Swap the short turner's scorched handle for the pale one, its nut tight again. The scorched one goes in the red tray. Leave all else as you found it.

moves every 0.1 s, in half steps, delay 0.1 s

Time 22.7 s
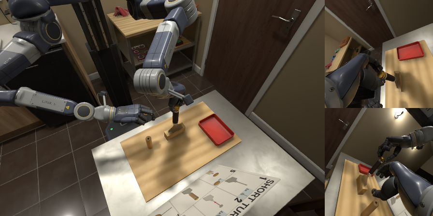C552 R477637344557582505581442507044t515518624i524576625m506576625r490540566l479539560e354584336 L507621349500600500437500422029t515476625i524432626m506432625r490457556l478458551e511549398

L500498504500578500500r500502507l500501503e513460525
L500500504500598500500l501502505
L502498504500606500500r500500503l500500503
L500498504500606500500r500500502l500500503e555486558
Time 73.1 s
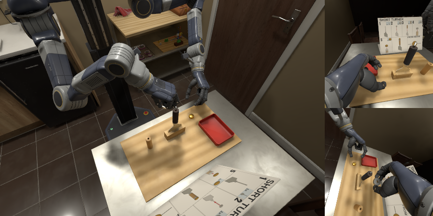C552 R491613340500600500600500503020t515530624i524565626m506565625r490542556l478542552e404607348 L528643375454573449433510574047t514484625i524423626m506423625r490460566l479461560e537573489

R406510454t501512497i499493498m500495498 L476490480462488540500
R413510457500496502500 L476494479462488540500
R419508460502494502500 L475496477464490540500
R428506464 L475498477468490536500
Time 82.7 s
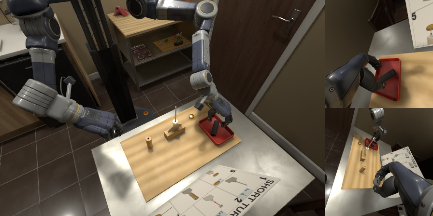C552 R445619316500600500600500504020t515529624i524565625m506564625r490543556l478542551e376617351 L555652353500600500411500546046t515484624i524423626m506423625r490459562l478460556e542570439

R445510472500506500500 L462398502500534500500r500500502l500500502e507432529
R455508479500504500500 L460400502500536502500r500500502e503438532
R466502482 L462396500500536502500
R477504488500502500500 L458400501500536500500r500501501l500500501
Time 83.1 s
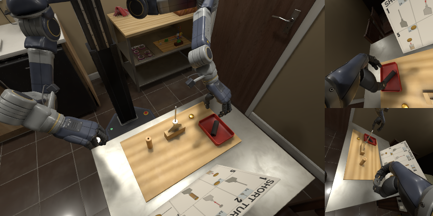C552 R435621310501600500600499501021t515529624i524565625m506564625r490543556l478542551e371618352 L547629353500600500427500568046t515484624i524423626m506423625r490459564l478460558e543555446

R487502495 L449404497500536500500r500501501e499470526
R494498499 L439414493500536502500e499492512
R496498500 L426426486500536502500r500500501l501501501e502514496
L413444477500532500500e499512476
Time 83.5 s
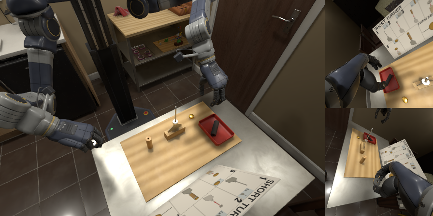C552 R433621309501600500600499500021t515529624i524565625m506564625r490543556l478542551e370618352 L534610351500600500448500585046t515484624i524423626m506423625r490460566l478460559e543552450

L404462470500528500500e493498454
L400480467500526500500e490494447
L398490465500522502500e485496435
L398496465500520502500e483498433
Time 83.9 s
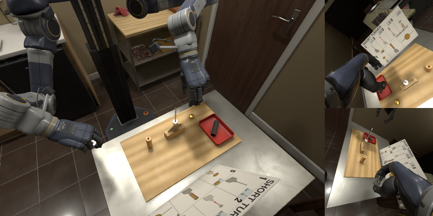C552 R433622309501600500600499500021t515529624i524565625m506564625r490543556l478542551e370618352 L513605344500600500466500594046t515484624i524423626m506423625r490460566l479461560e541551439

L400498465500520500500e479498432
L400500465500520500500e472502427
L400506465500520500500e468504427
L404524466498520500500e469516433
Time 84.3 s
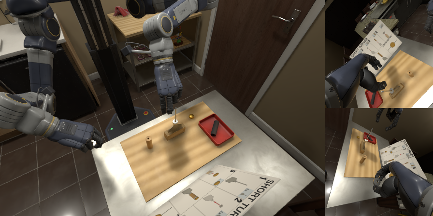C552 R433622309501600500600499500021t515529624i524565625m506564625r490543556l478542551e370618352 L491606336500600501481499598046t515484624i524423626m506423625r490460566l479461560e535551424

L414544471498518500500e469526439
L440570480498512500500e479540456
L465590492500506502500e484552467
L488598499500504502500e497556486
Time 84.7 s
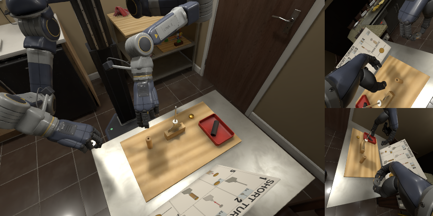C552 R433622309501600500600499500021t515529624i524565625m506564625r490543556l478542551e370618352 L477620331500600501490499600046t515484624i524423626m506423625r490460566l479461560e529559413

L500592504498502500500e499552494
Re502502498 L505580506e498548498
L503568506e496542496
L502552504
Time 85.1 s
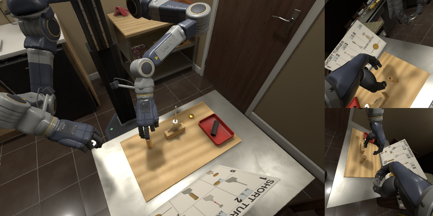C552 R433621309501600500600499500021t515529624i524565625m506564625r490543556l478542551e371618352 L477638331500600500491500600046t515484624i524423626m506423625r490460566l479461560e529569412

Rt500509498 L502542504
L500528504
L500516504
L500506502
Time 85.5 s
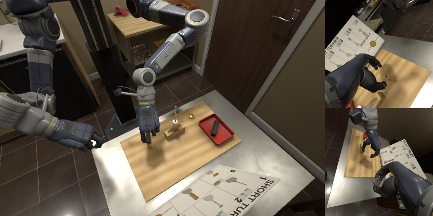C552 R433622309501600500600499500020t515529624i524565625m506564625r490543556l478542551e371618353 L477645331500600500491500600046t515484624i524423626m506423625r490460566l479461560e529573412

hold
hold
hold
hold
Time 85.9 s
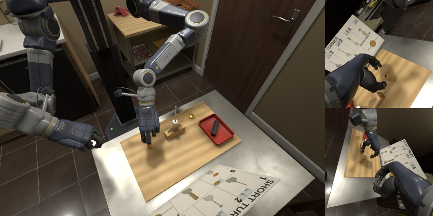C552 R433622309501600500600499500020t514529624i524565625m506564625r490543556l478542551e371618353 L477646331500600500491500600046t515484624i524423626m506423625r490460566l479461560e529574412

L500498504
R502498504 L502498504
L502498504
R502498504
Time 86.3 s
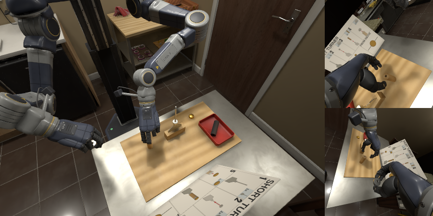C552 R434622309501600500600499500020t514529624i524565625m506564625r490543556l478542551e371618353 L477646331500600500491500600046t515484624i524423626m506423625r490460566l479461560e529574413

hold
hold
L500508502t500496500i500504500m500504500
L498518504i500504499m500502499
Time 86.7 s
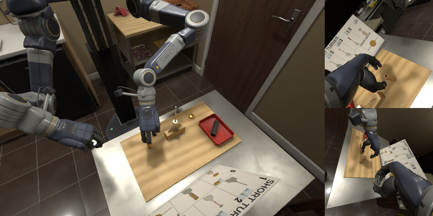C552 R434621309501600500600499500020t514529624i524565625m506564625r490543556l478542551e371618353 L478646331500600500491500600045t515483624i524423626m506424625r490460566l479461560e529574413

L498530504m500503500e493516495
L498538502t500497500i500503500m500502500e491520493
L498538502t500493499i500504500m500504500r500500498l500500498e494522497
L498532502t500498500i500501500m500501500r500501500l500500499e496520500
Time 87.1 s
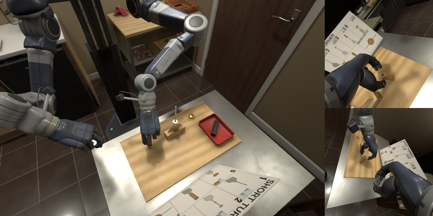C552 R434622309501600500600499500020t514529624i524565625m506564625r490543556l478542551e371618352 L477654331500600500491500600035t515478624i524428625m506428625r490460566l479461559e528578412

Rt502509498 L498522504t500501500i500498500m500499500l500500501e496512498
L500510502r500500501l500500501e498508500
L500504502e496506496
hold
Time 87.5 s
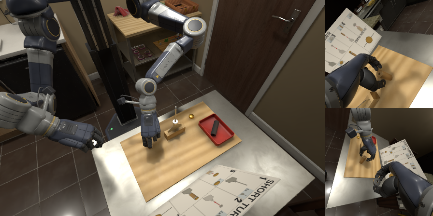C552 R434621309501600500600499500020t515529624i524565625m506564625r490543556l478542551e371618352 L477657332500600500491500600037t515479624i524427625m506427625r490460566l479461560e527580412

hold
hold
Lt500495500i500505500m500505500
hold
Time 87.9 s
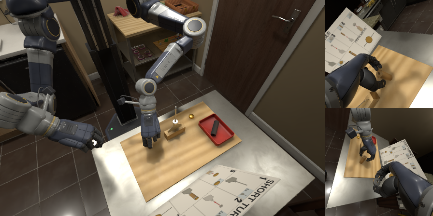C552 R434622309501600500600499500020t515529624i524565625m506564625r490543556l478542551e371618352 L477657331500600500491500600036t515478624i524427625m506428625r490460566l479461560e527580412

Lt500495500i500505500m500505500
Lt500496500i500505500m500505500
Lt500496500i500505500m500505500
Lt500496500i500505500m500505500
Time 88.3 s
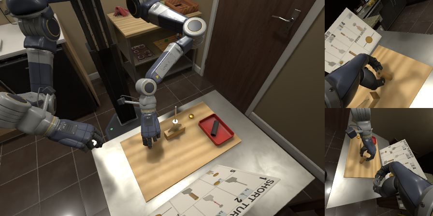C552 R434622309501600500600499500020t515529624i524565625m506564625r490543556l478542551e371618352 L477657331500600500491500600023t515472624i524435626m506435625r490460566l479461560e527580412

Lt500496500i500505500m500505500
Lt500499500i500501500m500501500
Lt500493498i499503499m500502499r500500499l500500499
Lt501487496i499505498m500504498r500500497l501500497
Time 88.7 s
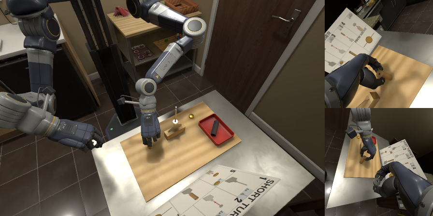C552 R434622309501600500600499500020t515529624i524565625m506564625r490543556l478542551e371618352 L477657331500600500491500600021t515472625i524436626m506436626r490460566l478461559e527580412

Lt501485496i499507498m500506497
Lt501487496r500500497l501499497
Lt501486496i498508497m500508497r500500497l501500497
Lr500500497l500500498
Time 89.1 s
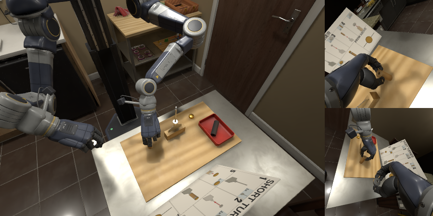C552 R434622309501600500600499500020t515529624i524565625m506564625r490543556l478542551e371618352 L477657331500600500491500600018t515470624i524437625m506437625r490460562l479460556e527580412

Lr500500497l500500498
hold
Li499508498r500499497l500499498
L500494502
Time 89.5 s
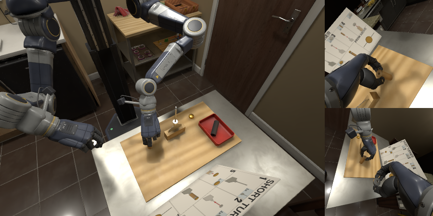C552 R434622309501600500600499500020t515529624i524565625m506564625r490543556l478542551e371618352 L477657331500600500491500600018t515470624i524437625m507437625r491460559l479460553e527580412

L500484502
L500472502t502486496r499499499l500499499
L500464504
L498452504
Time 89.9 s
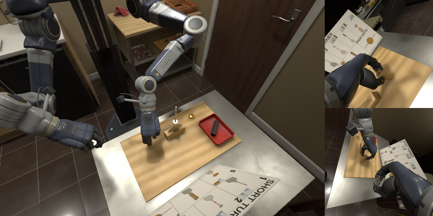C552 R434622309501600500600499500020t515529624i524565625m506564625r490543556l478542551e371618352 L477652332500600500491500600018t515470624i524437625m507437625r490459557l478459552e528577413

L498436502r500499499l500499499e506462499
L502418502e508444501
L507402505500504500500e513438511
L513394511500510500500e517438524
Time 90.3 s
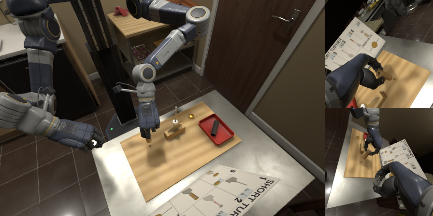C552 R434622309501600500600499500020t515529624i524565625m506564625r490543556l478542551e371619352 L478635332500600500492500600018t515470624i524437625m507437625r490458556l478458551e530567414

L522394516500516500500e522444536
R505498506 L528398519500522500500e523450544
R511496507498498500500 L534400520500526500500e521460546
R523494512498494500500 L539402524500528500500e522470552
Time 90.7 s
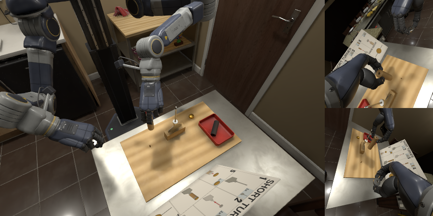C552 R435621310501600500600499501020t515529624i524565625m506564625r490543556l478542551e371618352 L484613335500600499507501600018t515470624i524437625m507437625r490458556l478458551e535555423

R538488518500490500500 L543402526500528500500e520478550
R555486526500486500500 L552420531502524500500e520490552
R569482529500484500500 L565448539502518500500e520504554
R574482530500484500500 L569478541500512500500e520516556
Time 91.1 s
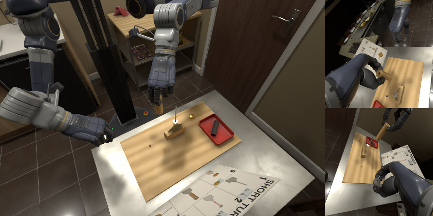C552 R446619314500600500599500511020t515529624i524565625m506564625r490543556l478542551e377615349 L495596342500600500525500597018t515470624i524437625m507437625r490458556l478458551e540552436

R570482531500484500500 L563502539e515522549
R562484530500484500500 L548516531e512524541
R551486525500486500500 L535520522e507518525
R540488518498490500500 L520520514
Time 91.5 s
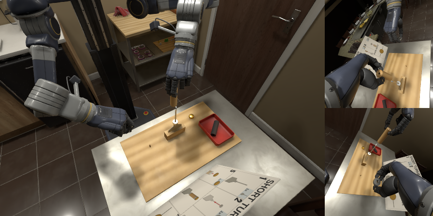C552 R460615320500600500597500523020t515529624i524565625m506564625r490543556l478542551e386610345 L507598348500600499527501596018t515470624i524437625m507437625r490458556l478458551e543556445

R532492513500492498500 L505518506
R521492510500494498500 L498510502
R513496509
R507496505500498500500
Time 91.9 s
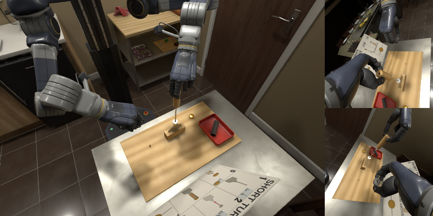C552 R466614322500600499596500527020t515529624i524565625m506564625r490543556l478542551e389608344 L508601349500600500527500596018t515470624i524437625m507437625r490458556l478458551e543558447

hold
R498498502
hold
hold
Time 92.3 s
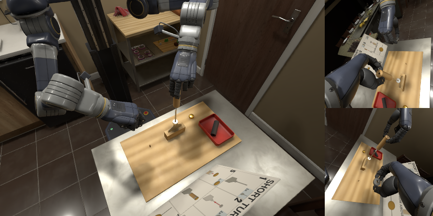C552 R467614322500600500596500527020t515529624i524565625m506564625r490543556l478542551e390608344 L508601349500600500527500596018t515470624i524437625m507437625r490458556l478458551e543558447

hold
hold
R496500500 L496500500
hold
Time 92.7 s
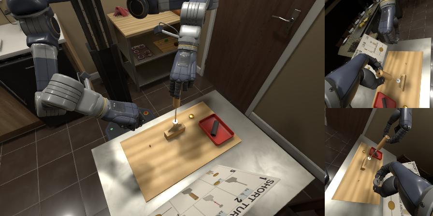C552 R466614322500600500596500527020t515529624i524565625m506564625r490543556l478542551e390608344 L508601349500600500527500596018t515470624i524437625m507437625r490458556l478458551e543558446

hold
hold
L496500502
L496504502
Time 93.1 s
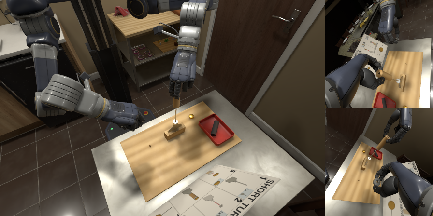C552 R466614322500600500596500527020t515529624i524565625m506564625r490543556l478542551e390608344 L507601349500600500527500596018t515470624i524437625m507437625r490458556l478458551e543558446

L496508502
L496508502
L496508502
L498506502
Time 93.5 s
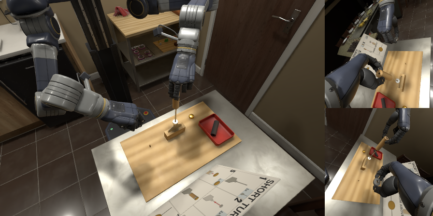C552 R466614322500600500596500527020t515529624i524565625m506564625r490543556l478542551e390608344 L507603349500600500527500596018t515470624i524437625m507437625r490458556l478458551e543559446

L498504500
L498504500500500500500
hold
hold
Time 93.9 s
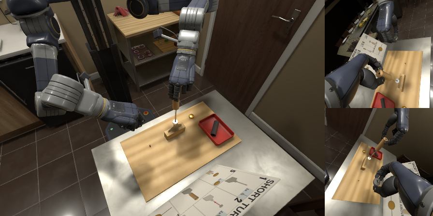C552 R466614322500600500596500527020t515529624i524565625m506564625r490543556l478542551e390608344 L507604349500600500527500596018t515470624i524437625m507437625r490458556l478458551e543560446

hold
L498504502
L498510502
L498522502
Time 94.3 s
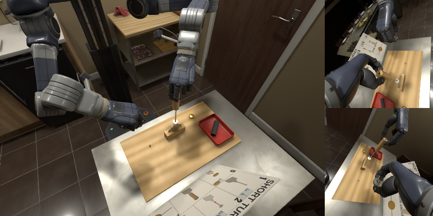C552 R466614322500600500596500527020t515529624i524565625m506564625r490543556l478542551e390608344 L507605349500600500527500596018t515470624i524437625m507437625r490458556l478458551e543561446

L496534502
L496546502e500518496
L498552500
L498554500
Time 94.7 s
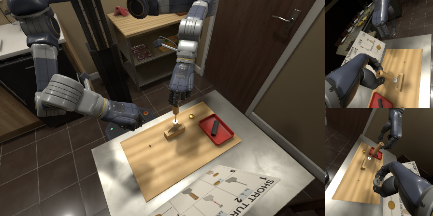C552 R466614322500600500596500527020t515529624i524565625m506564625r490543556l478542551e390608344 L507615349500600500527500596018t515470624i524437625m507437625r490458556l478458551e543565446

L498550500
L498544502
L498538502e497518494
L498528502e497512494
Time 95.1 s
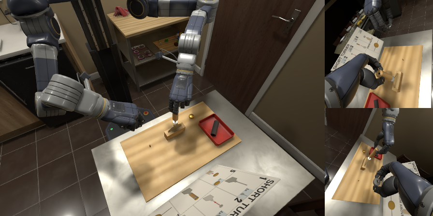C552 R466614322500600500596500527020t515529624i524565625m506564625r490543556l478542551e390608344 L507625349500600500527500596018t515470624i524437625m507437625r490458556l478458551e543571446

L496522502e497512494
L496514502e500506498
L498508500e500504498
hold
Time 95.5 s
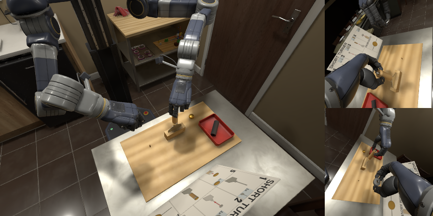C552 R466614322500600500596500527020t515529624i524565625m506564625r490543556l478542551e390608344 L507629349500600500527500596018t515470624i524437625m507437625r490458556l478458551e543572446

hold
hold
hold
Lt501493498i500504499m499504499
